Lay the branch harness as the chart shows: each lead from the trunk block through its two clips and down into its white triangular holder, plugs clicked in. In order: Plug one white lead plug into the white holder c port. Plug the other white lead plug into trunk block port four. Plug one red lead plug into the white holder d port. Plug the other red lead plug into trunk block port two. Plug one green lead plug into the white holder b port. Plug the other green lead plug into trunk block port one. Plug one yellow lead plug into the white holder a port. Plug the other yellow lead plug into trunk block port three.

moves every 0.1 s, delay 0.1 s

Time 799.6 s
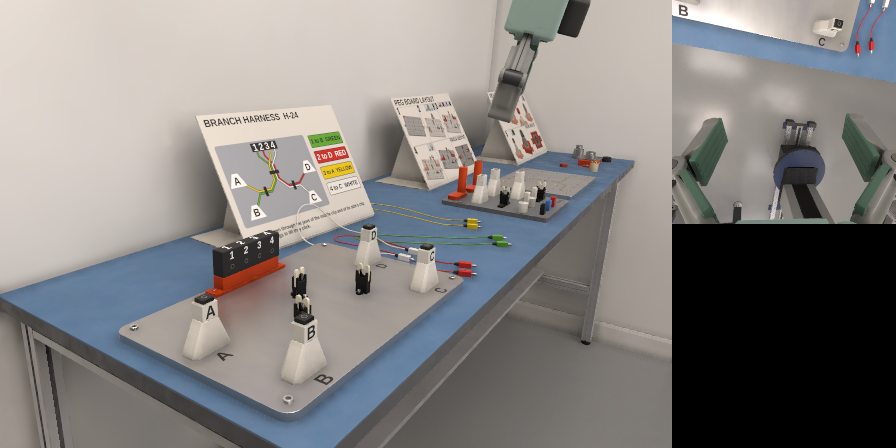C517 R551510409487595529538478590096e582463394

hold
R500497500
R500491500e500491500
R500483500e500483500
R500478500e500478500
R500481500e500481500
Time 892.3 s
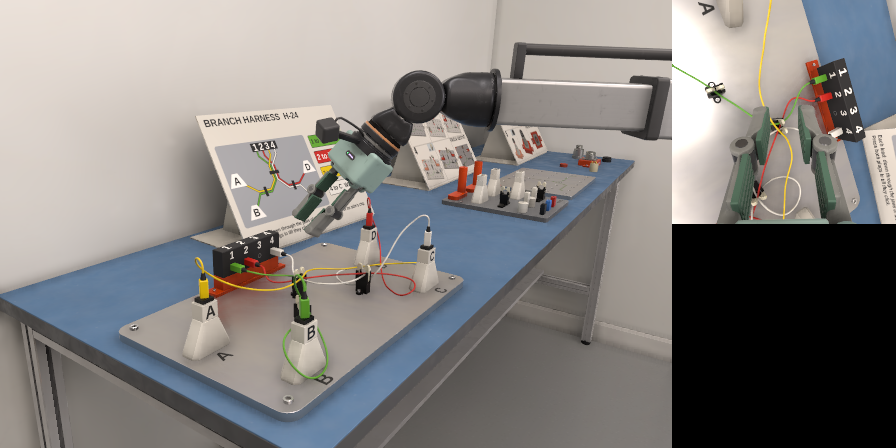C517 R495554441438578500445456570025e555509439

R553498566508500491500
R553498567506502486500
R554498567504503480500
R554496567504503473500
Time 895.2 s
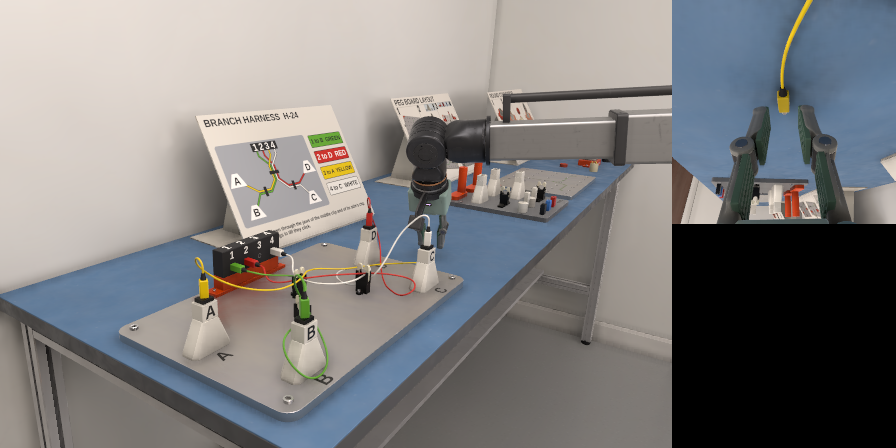C517 R551586508516590540407500536025e566532478

R500508501500500500475
hold
hold
hold
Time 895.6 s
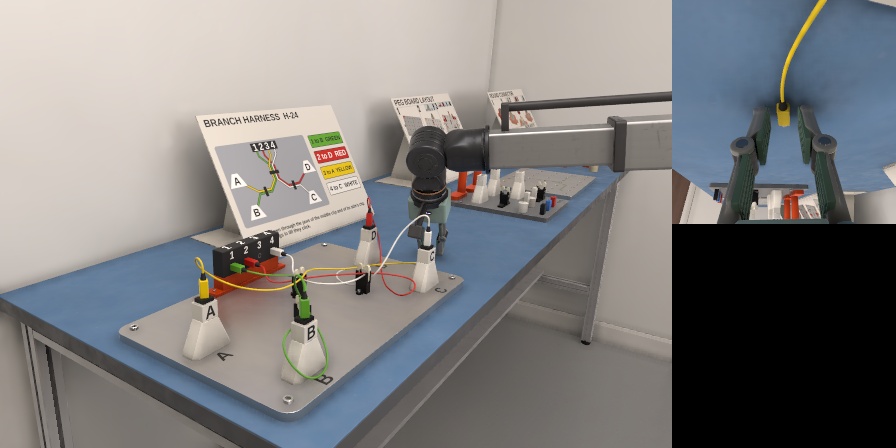C517 R551588509516590541407500536019e566533479

hold
hold
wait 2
R500491500
R499481499500500501500
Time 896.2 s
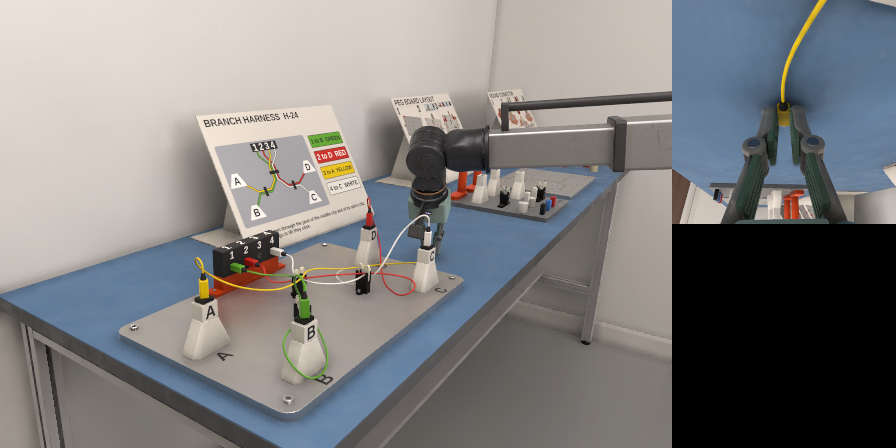C517 R551588509516590540407500536010e566533479

R494465493499500504500
R488453485497499509500
R478445473495499517500
R469441463493498523500
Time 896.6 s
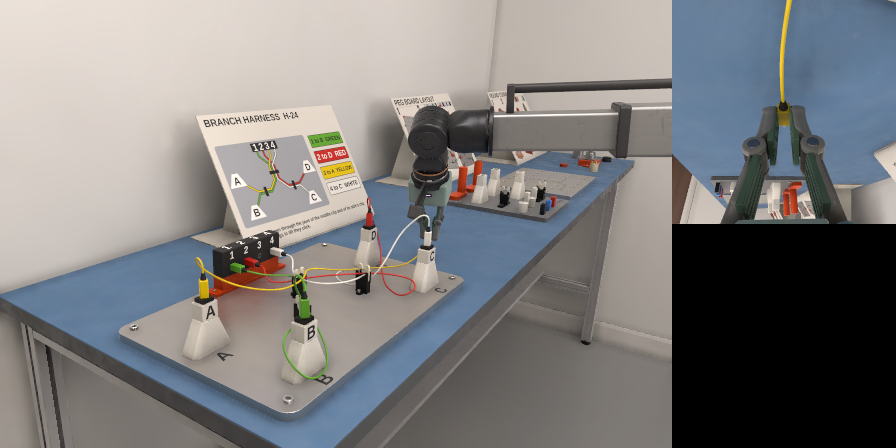C517 R549577506511591539407496536010e566526478

R463440456491498528500
R460439453490498530500
R460439452489498530500
R459439451488498530500
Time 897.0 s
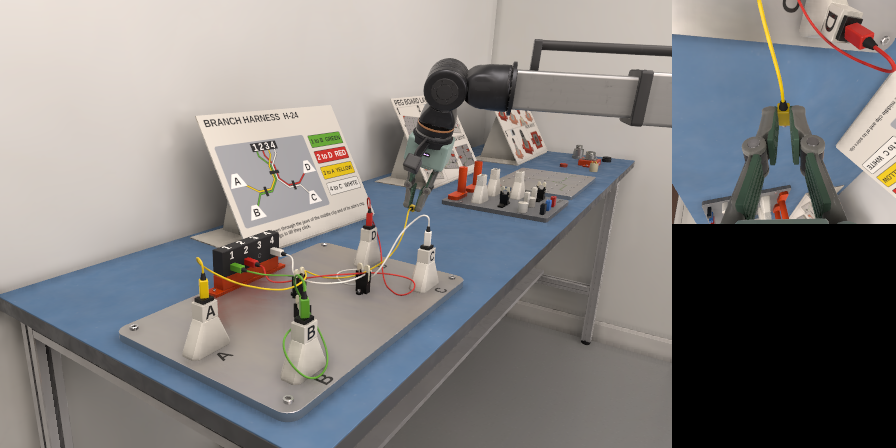C517 R536556491480593529412470536010e572504468

R459440451488498529500
R458443449488497527500
R456448447489497522500
R454454444490497518500
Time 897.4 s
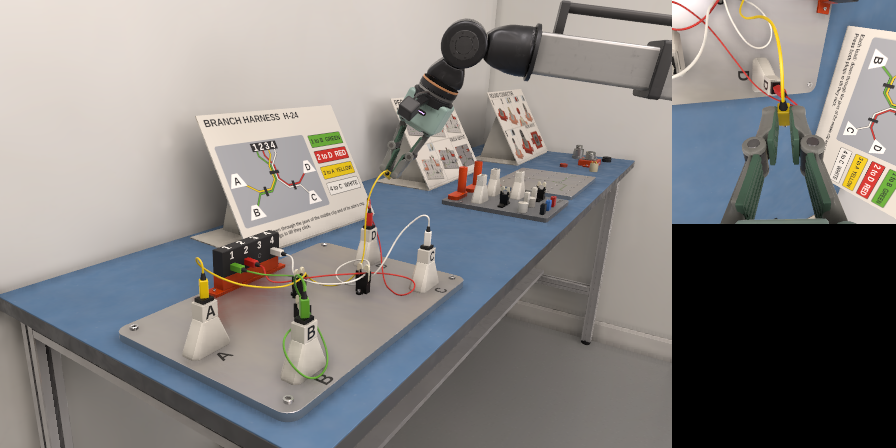C517 R525540477455588518421452538010e574494463

R452462441492497512500
R450468438493496508500
R449473436495496504500
R448476436495496502500
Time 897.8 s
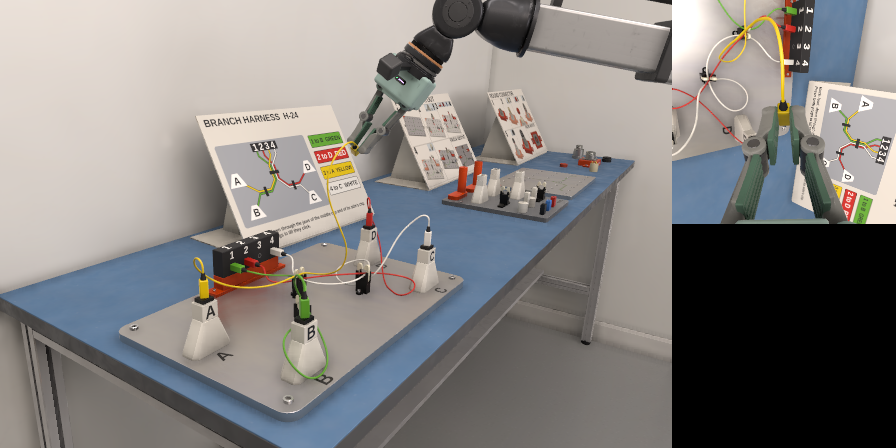C517 R508526457443582508427445540010e565484449

R448477435496496501500
R449478434496496501500
R449479434496496501500
R449480434496497501500
